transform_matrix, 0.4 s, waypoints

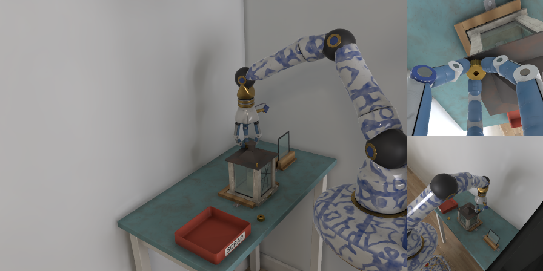R 559 -62 169, 0 0 -100, -64 77 0, 17, tips 0 -16 146, 15 8 146, -15 8 146. Base. Camera -167 1001 773, 61 -69 -40, -77 -64 -7
matrix: -0.767 -0.641 0.000 0.559 -0.641 0.767 0.005 -0.062 -0.003 0.004 -1.000 0.169; gripper: 0.017; thumb: 0.000 -0.016 0.146; index: 0.015 0.008 0.146; middle: -0.015 0.008 0.146
base: 0.000 0.000 0.000

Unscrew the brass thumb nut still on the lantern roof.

matrix: -0.003 -1.000 -0.005 0.558 -1.000 0.003 0.007 -0.061 -0.007 0.005 -1.000 0.170; gripper: 0.005; thumb: 0.000 -0.017 0.146; index: 0.016 0.009 0.146; middle: -0.016 0.008 0.146
